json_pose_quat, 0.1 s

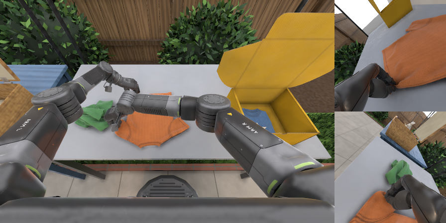R 395 252 37, 0 -2 -100, 22 98 -2, 0, tips 14 44 123, 22 48 125, 2 48 126, -12 47 121, -28 49 109. L 603 202 20, 0 -2 -100, -21 98 -2, 0, tips 16 -40 125, 23 -52 126, 4 -50 126, -13 -47 122, -28 -49 110. Base. Head 0 54. Camera 74 3 630, 57 0 -82, 0 -100 0
{"right": {"position": [0.395, 0.252, 0.037], "rotation": [0.000, -0.111, -0.994, 0.010], "gripper": 0.000, "thumb": [0.014, 0.044, 0.123], "index": [0.022, 0.048, 0.125], "middle": [0.002, 0.048, 0.126], "ring": [-0.012, 0.047, 0.121], "little": [-0.028, 0.049, 0.109]}, "left": {"position": [0.603, 0.202, 0.020], "rotation": [0.001, -0.105, 0.994, -0.012], "gripper": 0.000, "thumb": [0.016, -0.040, 0.125], "index": [0.023, -0.052, 0.126], "middle": [0.004, -0.050, 0.126], "ring": [-0.013, -0.047, 0.122], "little": [-0.028, -0.049, 0.110]}, "base": [0.000, 0.000, 0.000], "head": [0.001, 0.949]}

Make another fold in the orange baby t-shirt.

{"right": {"position": [0.395, 0.240, 0.053], "rotation": [0.002, -0.098, -0.995, 0.002], "thumb": [0.019, 0.073, 0.108], "index": [0.018, 0.031, 0.116], "middle": [0.005, 0.038, 0.121]}, "left": {"position": [0.604, 0.198, 0.025], "rotation": [-0.001, -0.105, 0.994, -0.005], "thumb": [0.019, -0.075, 0.108], "index": [0.019, -0.031, 0.117], "middle": [0.005, -0.041, 0.121], "little": [-0.028, -0.049, 0.109]}, "head": [0.002, 0.948]}
